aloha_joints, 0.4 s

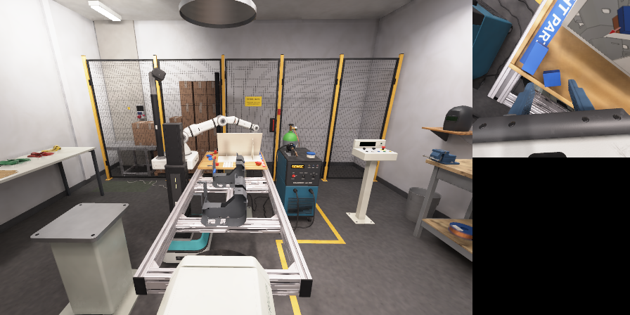R joints 67 66 43 -1 70 -109, 351 -685 107, -1 -1 -100, -67 74 0, 55. Torso joints 605. Base. Camera -1690 -531 638, 96 2 -30, 2 -100 0
[1.166, 1.155, 0.758, -0.011, 1.223, -1.896, 0.50, 0.605, 0.000, 0.000, 0.000]

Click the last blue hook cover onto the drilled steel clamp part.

[1.168, 1.170, 0.786, -0.007, 1.177, -1.912, 0.50, 0.605, 0.000, 0.000, 0.000]
